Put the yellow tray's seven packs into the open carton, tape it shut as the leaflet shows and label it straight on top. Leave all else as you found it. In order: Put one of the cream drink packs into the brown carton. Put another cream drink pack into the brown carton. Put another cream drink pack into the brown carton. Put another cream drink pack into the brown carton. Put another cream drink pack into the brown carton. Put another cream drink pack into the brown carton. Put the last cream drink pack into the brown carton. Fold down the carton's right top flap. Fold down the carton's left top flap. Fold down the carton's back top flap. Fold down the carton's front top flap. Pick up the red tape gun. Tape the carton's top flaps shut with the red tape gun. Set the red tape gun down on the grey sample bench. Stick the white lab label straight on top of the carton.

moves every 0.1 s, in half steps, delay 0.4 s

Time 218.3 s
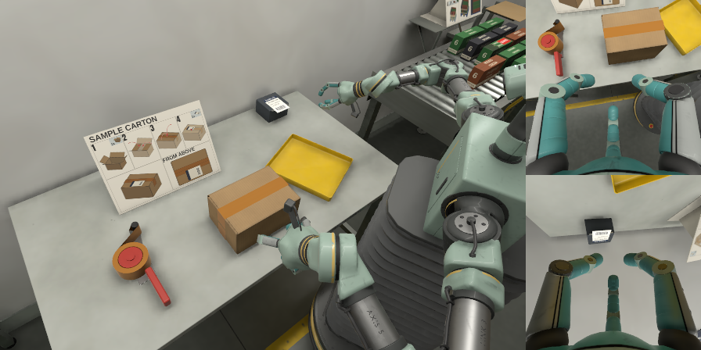C548 R576697536434561543425450456036t500474647i522513647m478513647e683655528 L523669352470577557559468574061t500539646i533481647m467480647e577639261

R481520517546476477500
R481520517544478476500
R481520517544478476500
R479520516545478473500
R478520517545478473500
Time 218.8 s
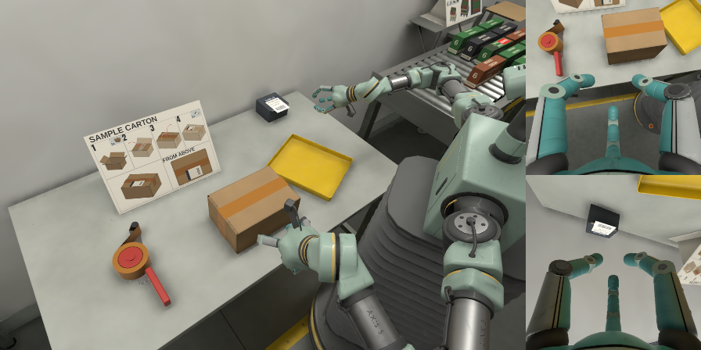C548 R571701540434557549430477433036t500474647i522513647m478513647e678658528 L523668352470577557559468574061t500539646i533481647m467480647e577639261

R478518517545478473500
R478520517545480473500
R481518517544480471500
R479520516542480470500
R479520519542480470500e460504498
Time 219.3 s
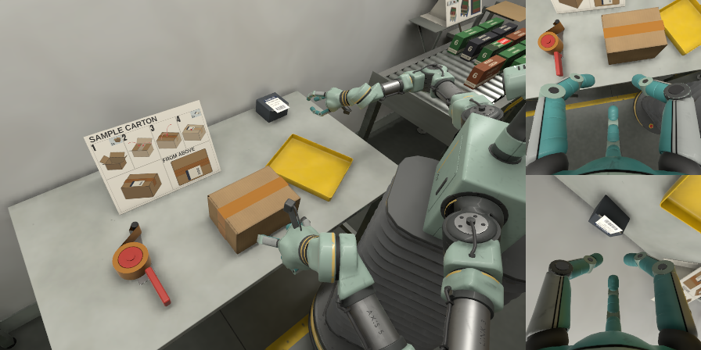C548 R567705544436552557441514421036t500474647i522513647m478513647e672661528 L523668352470577557559468574061t500539646i533481647m467480647e577639261

R478520517542482470500
R479520519542482470500
R479518516541484468500
R481518517541484468500
R479518516543484467500
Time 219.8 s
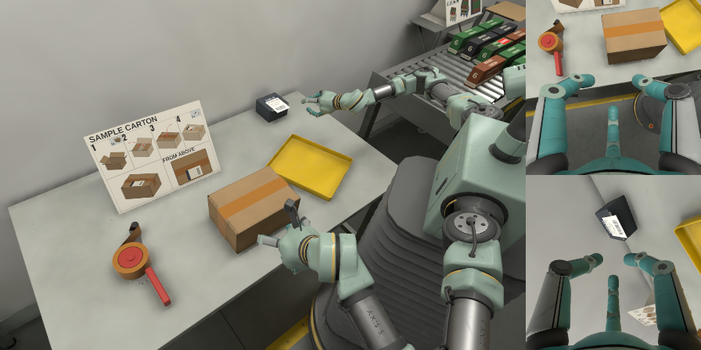C548 R563709547438548562455543422036t500474647i522513647m478513647e666663527 L523668352470577557559468574061t500539646i533481647m467480647e577639261

R479520519543484467500
R478520517543484467500
R479520519541484465500
R478520517541484465500
R481520517538486468500
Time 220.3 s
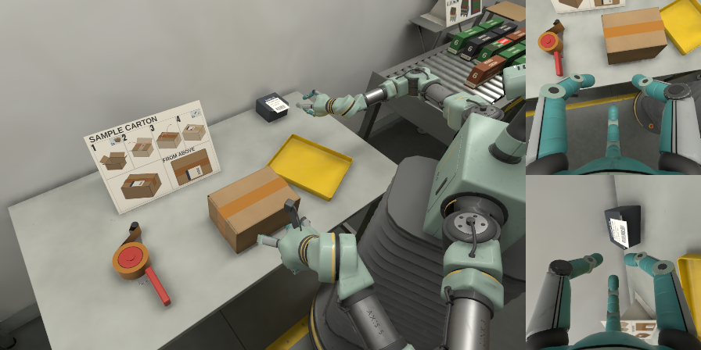C548 R559713551441543568476571434036t500474647i522513647m478513647e659665526 L523668352470577557559468574061t500539646i533481647m467480647e577639261

R486512511530490477500
hold
R500500503
hold
hold
